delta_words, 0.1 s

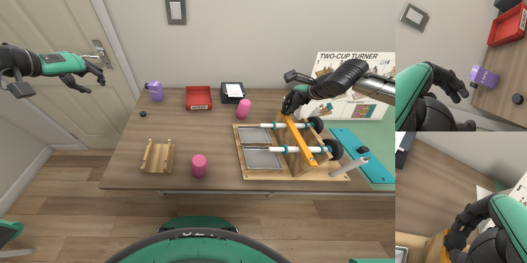R 359 358 395, -1 100 1, 33 0 94, 21, tips 12 28 123, 25 65 126, 6 64 125, -10 42 56, -22 42 51. L -349 252 397, -7 91 41, -69 25 -68, 32, tips 15 -23 124, 23 -70 125, 6 -70 125, -10 -40 66, -22 -39 59. Base. Head 0 46. Camera 494, 0 78 62, 100 0 0

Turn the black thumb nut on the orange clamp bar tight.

R right 1 cw 14 close 15t504513497i498492498m500494498r500501499l500500500 L right 0 open 1t500500500i500500500m500501500r500500500l500500500 B500500500
